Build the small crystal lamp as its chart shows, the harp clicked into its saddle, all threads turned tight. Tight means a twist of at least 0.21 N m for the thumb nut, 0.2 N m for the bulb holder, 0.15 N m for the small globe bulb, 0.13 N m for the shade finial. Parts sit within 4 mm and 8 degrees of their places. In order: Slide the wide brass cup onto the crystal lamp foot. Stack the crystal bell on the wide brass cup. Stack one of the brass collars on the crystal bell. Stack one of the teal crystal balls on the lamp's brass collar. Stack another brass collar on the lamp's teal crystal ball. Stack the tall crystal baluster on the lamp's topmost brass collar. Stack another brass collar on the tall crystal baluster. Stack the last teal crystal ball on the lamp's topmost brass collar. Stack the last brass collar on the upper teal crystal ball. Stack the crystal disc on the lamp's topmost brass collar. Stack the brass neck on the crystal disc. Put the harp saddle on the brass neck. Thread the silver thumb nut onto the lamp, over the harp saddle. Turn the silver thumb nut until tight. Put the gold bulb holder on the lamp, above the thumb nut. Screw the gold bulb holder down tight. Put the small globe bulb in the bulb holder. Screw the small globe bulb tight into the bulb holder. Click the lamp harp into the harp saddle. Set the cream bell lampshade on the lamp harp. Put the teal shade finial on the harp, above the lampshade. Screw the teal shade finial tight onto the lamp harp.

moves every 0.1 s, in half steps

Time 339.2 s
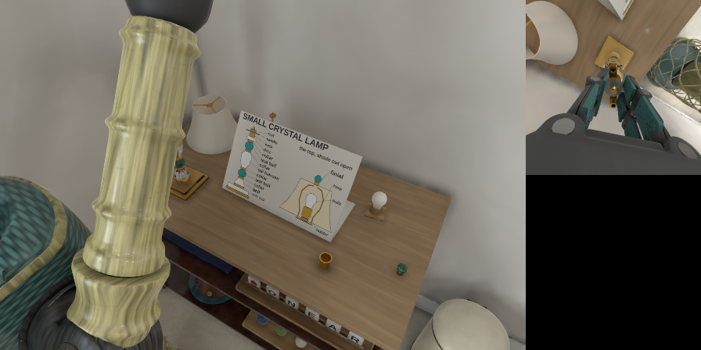C545 R423653478500600500471500404025e468540381

hold
R500500500500500500500
hold
hold
hold
R500500500500500500500
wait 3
R500500500500500500512
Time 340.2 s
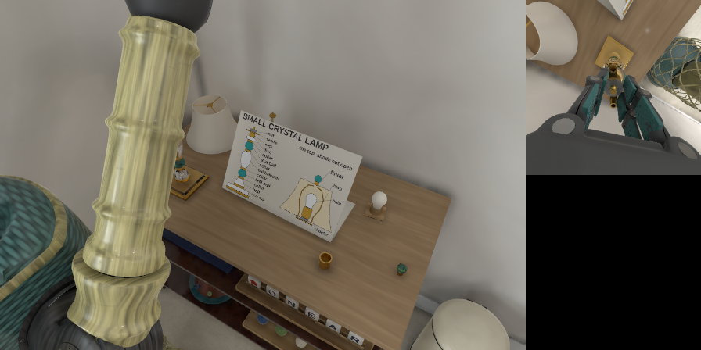C545 R423653478500600500470500405026e467540381

hold
hold
hold
R500500500500490500500
R500502500500452500500
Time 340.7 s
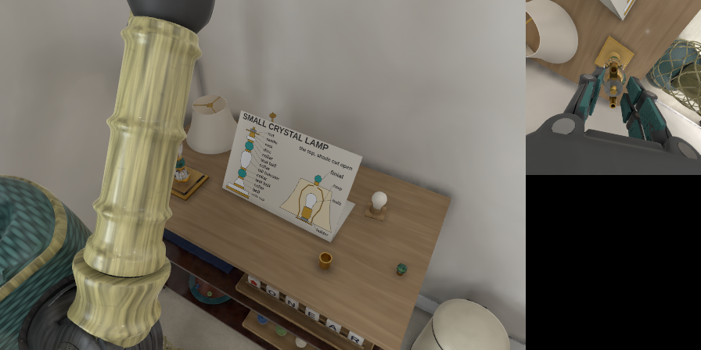C545 R423653478500600500478500402038e468540381

R500502500500414500500
R502502501498400499500
R500500500500400500500
R497500501500400500500
R498500499500400500500e552544517
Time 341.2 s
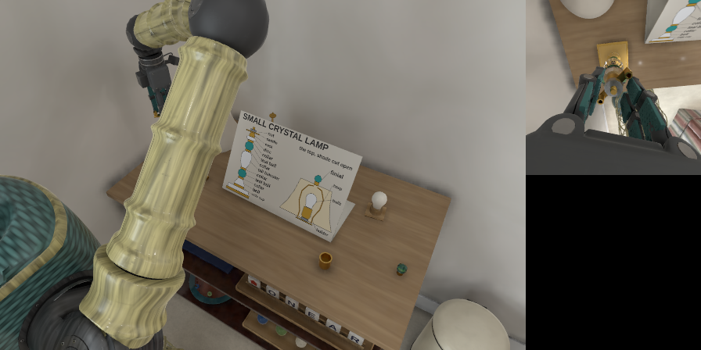C545 R423653478500600500566500425038e486552386

R500500500500398500500
R500500500500398500500
R500500500500400500500
R500500500500400500500
R500500500500400500500
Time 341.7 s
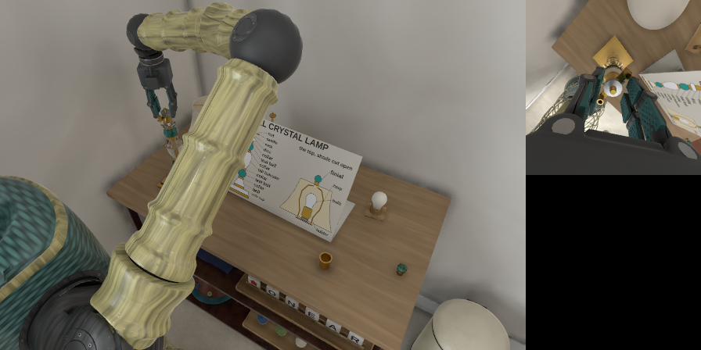C545 R423653478500600500599500511038e499565390

R500502500500400500500
R500502500500398500500
R498500499500398500500
R498500499500400500500
R500500500500400500500
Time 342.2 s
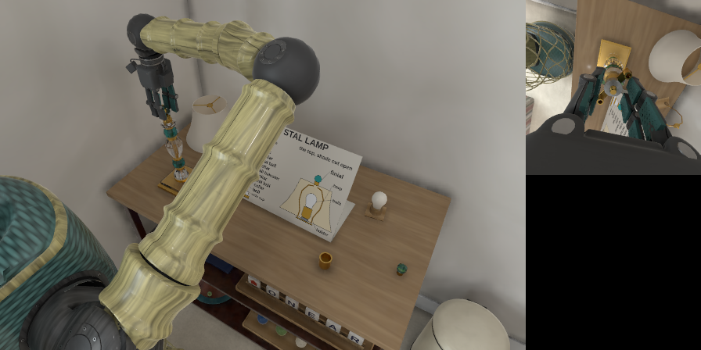C545 R423653478500600500548500588038e508578394

R500500500500398500500
R499500502500398500500
R497500501500400500500
R498500499501400498500
R500502500501400498500
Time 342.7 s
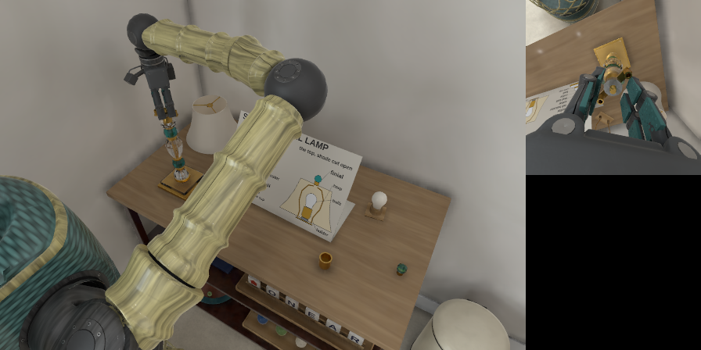C545 R423653478500600500455500589038e512589397

R500500500500400500500
R500500500498398499500
R500500500500398500500
R498500499500398500500
R501500498501408498500
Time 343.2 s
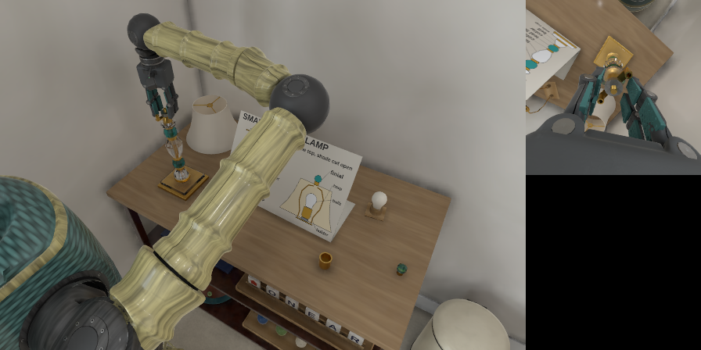C545 R423653478500600499401500515038e515599400

R500500500501446498500
hold
hold
R500500500500500500478
hold
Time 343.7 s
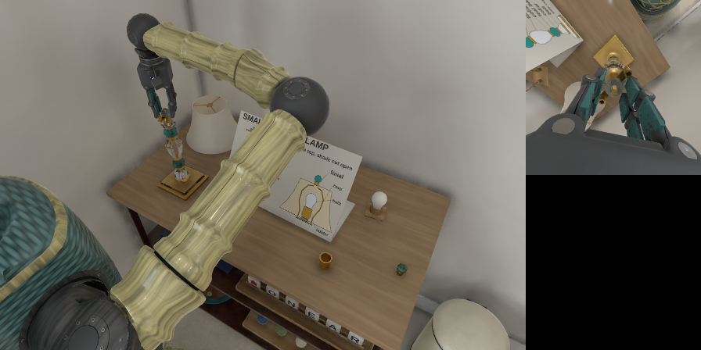C545 R423653478500600500400500499027e515601401

hold
hold
R500500500500510500500
R500500500500548500500
R500500500500584500500
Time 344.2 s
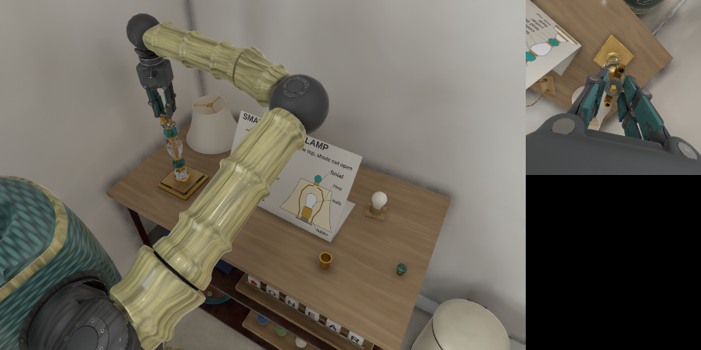C545 R423653478500600500403500524026e514599400

R500500500500600500500
R500500500500602500500
R500500500500604500500
R500500500500606500500
R498500499500608500500
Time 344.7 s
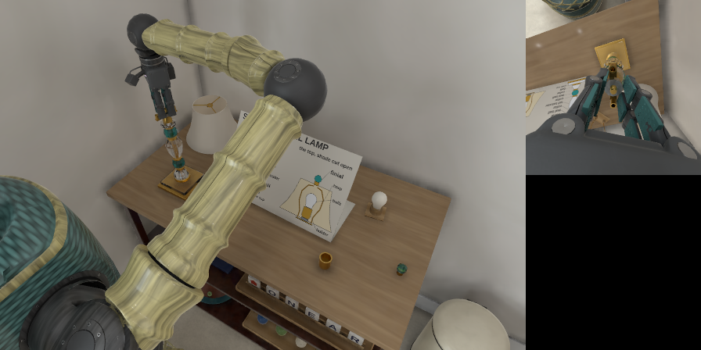C545 R423654478500600500466500594026e512589398

R498500499500608500500
R498500499500608500500
R497500501500606500500
R497500501500606500500
R497500501500608500500
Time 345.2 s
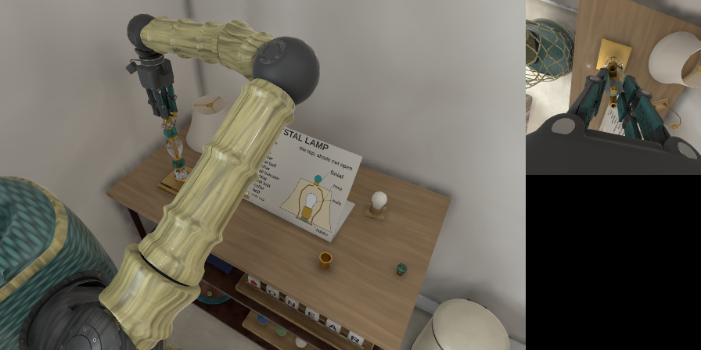C545 R423654478500600500554500584026e507578394

R497500501500608500500
R497500501500608500500
R497500501500608500500
R497500501500608500500
R497500501500608500500
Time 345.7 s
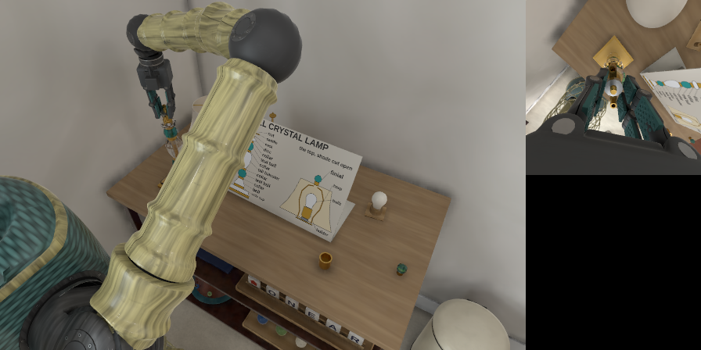C545 R423654478500600500599500489026e499564390

R497500501500610500500
R497500501500610500500
R499500502500608500500
R499500502500608500500
R499500502500608500500
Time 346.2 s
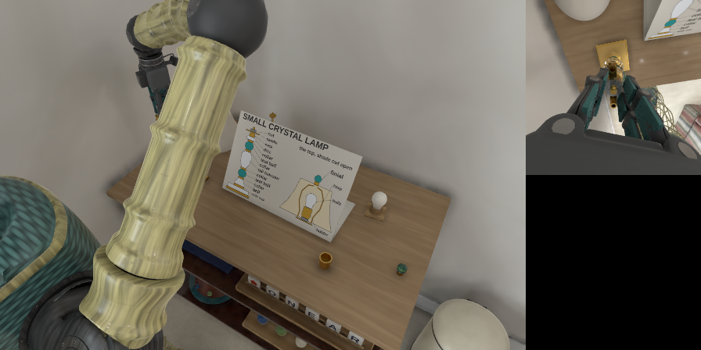C545 R423654478500600500543500410026e486551385

R500500500500596500500e436454482
R500500500500580500500e457470489
R500500500500576500500e477486496
R498500499500572500500
R498500499500548500500
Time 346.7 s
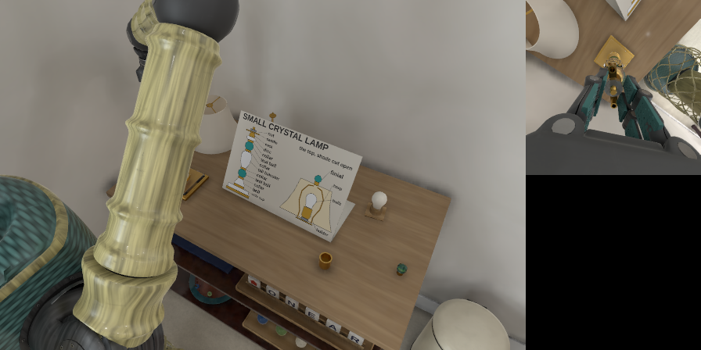C545 R423654478500600500477500403027e475544383

hold
hold
hold
R498500499500504500514
hold
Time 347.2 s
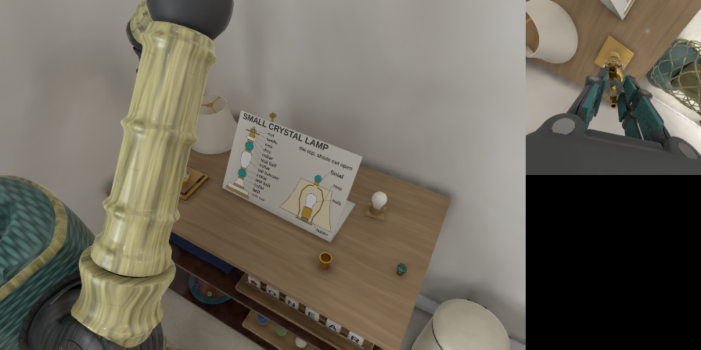C545 R423654478500600500472500404032e474543382

hold
hold
hold
hold
R500478500
R504458495500496500500
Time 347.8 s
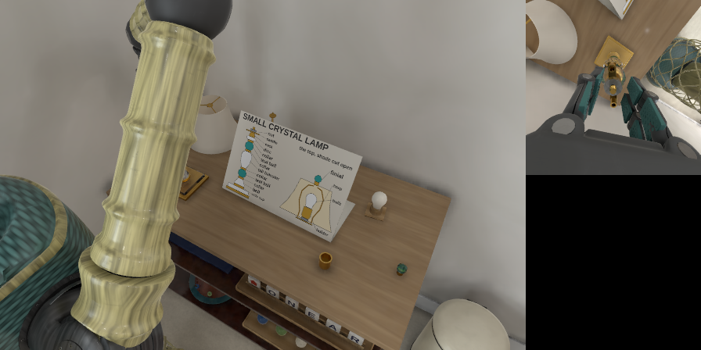C545 R423652478500600500471500404040e473542382

R520454480500484500500
R538464465500470500503
R561480448498454499500
R575498437498442499505
R578514434500438500500
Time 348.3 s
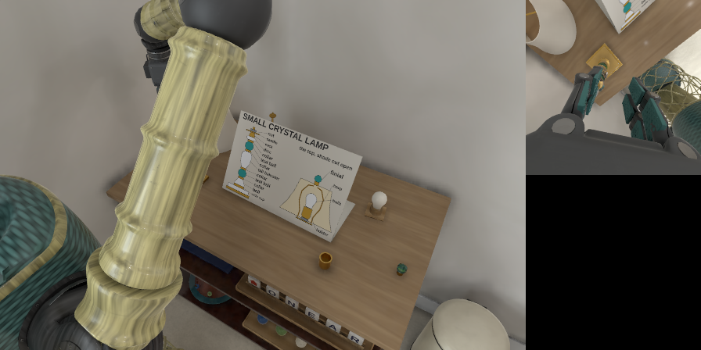C545 R435645467500600500505500400046e490541370

R580524435500438500500
R580536440498442499500
R578546443498446499504
R577552447498448499500
R576552449498448499500
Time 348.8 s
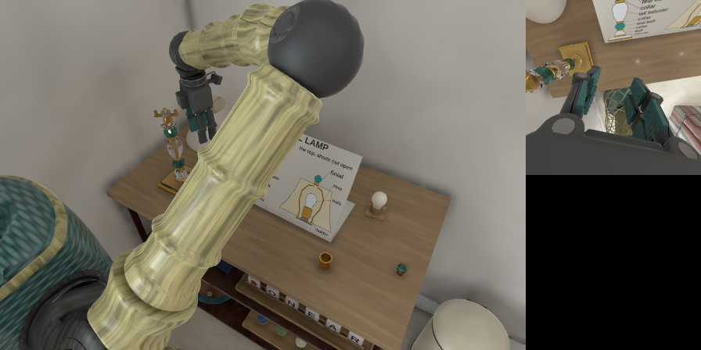C545 R457655450500600500556500417050e516551356

R576554449498448499500
R575554446500450500500
R575552446501450498500
R577552447499450497500
R576552449498450499500
